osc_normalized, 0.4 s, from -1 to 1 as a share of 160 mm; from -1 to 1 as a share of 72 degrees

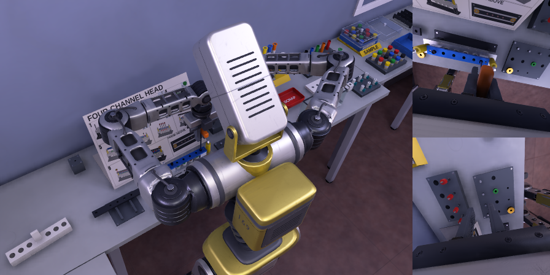R 407 -289 172, 0 0 -100, -100 -3 0, 27. L 352 -51 192, 0 0 -100, 3 -100 0, 15. Base. Camera -383 428 1216, 54 -37 -76, -53 -84 3

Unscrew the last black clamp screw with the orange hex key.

[0.000, 0.000, 0.000, 0.000, 0.000, 0.000, 0.50, -0.010, 0.008, 0.001, 0.000, -0.004, 0.702, 1.00, 0.000, 0.000, 0.000]
